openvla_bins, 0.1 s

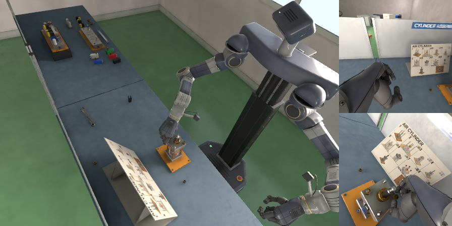R -4 145 1165, -11 64 76, -51 62 -59, 10, tips 18 29 106, 18 64 108, 6 43 73, -10 40 64, -21 38 57. L 345 346 828, -52 14 84, 70 -49 51, 9, tips 18 -30 106, 18 -64 107, 6 -43 74, -10 -40 66, -22 -39 59. Base. Camera 1122, 11 -64 -76

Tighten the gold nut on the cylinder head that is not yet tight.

128 128 128 132 108 103 25 128 128 128 128 128 128 128 128 128 128 128 128 128 128 128 128 128 128 128 128 128 24 128 128 128 128 128 128 128 128 128 128 128 128 128 128 128 128 128 128
